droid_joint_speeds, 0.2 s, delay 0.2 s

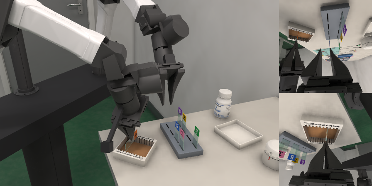R joints 31 42 76 50 63 -65, 446 -17 52, -7 49 -87, -99 -15 -1, 0. L joints 20 20 100 22 74 -20, 487 113 119, 46 -45 -77, 70 71 0, 22. Camera 760 -473 457, -48 76 -44, 84 54 1

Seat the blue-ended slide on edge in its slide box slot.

[0.00, 0.00, 0.00, -0.01, 0.00, 0.00, 1.00, 0.00, 0.00, 0.00, 0.00, 0.00, 0.00, 0.71]
